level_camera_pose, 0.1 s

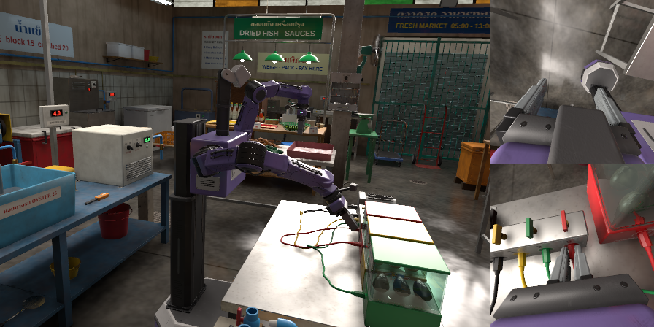R 436 504 1221, 61 77 -18, -28 0 -96, 13. L 327 244 1937, 0 100 0, -25 0 -97, 94. Base. Camera 1357, 1 22 97, 100 -5 0
R609626555561577482472500404013 L582561734500600500475500403094 B500500500

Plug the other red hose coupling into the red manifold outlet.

R608626555561577482472500404000
